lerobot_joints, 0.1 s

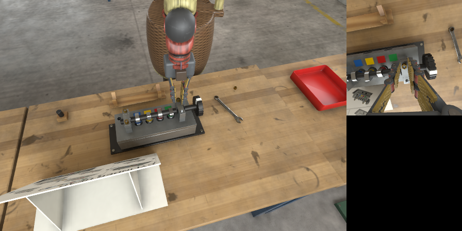R joints -6 11 35 97 0 37 -9, 550 57 148, 1 0 -100, -26 96 0, 19. Torso joints 255. Base. Camera 1027 107 705, -57 -8 -82, -14 99 -1
{"j1.pos": -6.2, "j2.pos": 10.8, "j3.pos": 35.2, "j4.pos": 96.7, "j5.pos": 0.0, "j6.pos": 36.6, "j7.pos": -9.1, "grip.pos": 15, "t1.pos": 255.1, "forward.pos": 0.0, "left.pos": 0.0, "turn_left.pos": 0.0}

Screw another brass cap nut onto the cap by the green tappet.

{"j1.pos": -6.2, "j2.pos": 10.8, "j3.pos": 35.3, "j4.pos": 96.7, "j5.pos": -0.3, "j6.pos": 36.3, "j7.pos": -40.8, "grip.pos": 15, "t1.pos": 255.1, "forward.pos": 0.0, "left.pos": 0.0, "turn_left.pos": 0.0}
